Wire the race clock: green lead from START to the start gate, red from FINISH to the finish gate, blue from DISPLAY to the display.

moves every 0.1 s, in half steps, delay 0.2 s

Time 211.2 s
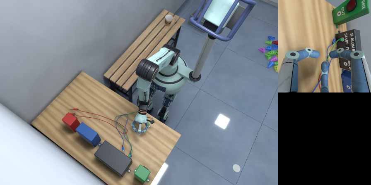C562 R508863367494568427413460470028t500478633i519511633m481511633e510733416

R525518594524450498500
R517520569517450501500
R512524545514456504500
R509526526510468502500
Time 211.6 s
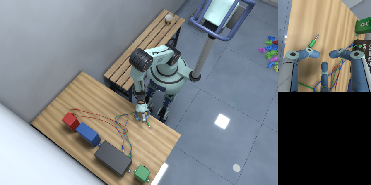C562 R515866389517579441429469437028t500478633i519511633m481511633e503730425

R505520512506482500500
R501510504
hold
hold
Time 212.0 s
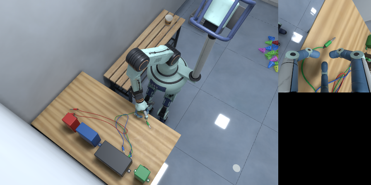C562 R517871395527583450444471422028t500478633i519511633m481511633e500733425

hold
hold
R513508481
R525516465500502500500
R530520458
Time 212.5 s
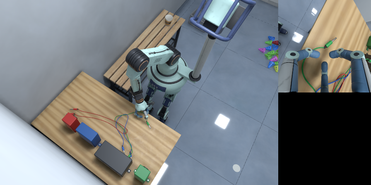C562 R518872393527583451444472422028t500478633i519511633m481511633e501733423

R529520460500502500500
R518522472
R508526485
R503526495
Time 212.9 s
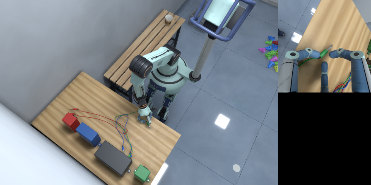C562 R523876385526583451443472423028t500478633i519511633m481511633e506738415

R502522499t500506500i496497500m504498500
R500514500
Ri495497500
R496512495t500504500i495498499m504497500
